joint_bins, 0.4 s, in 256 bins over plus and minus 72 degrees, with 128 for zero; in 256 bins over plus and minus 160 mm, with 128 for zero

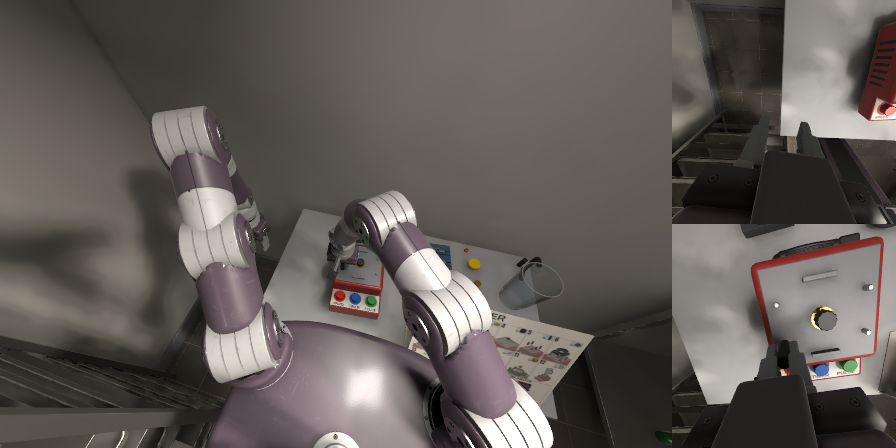R joints -42 61 10 85 -13 19 49, 415 113 160, 12 1 -99, 10 -100 0, 17. L joints 33 49 -8 123 0 17 -40, 366 385 252, 0 0 -100, -13 -99 0, 39. Torso joints 898. Base. Camera 14 23 965, 57 16 -81, 28 -96 0

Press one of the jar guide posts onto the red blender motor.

128 131 128 125 128 127 129 0 128 128 128 128 128 128 128 107 128 128 128 128
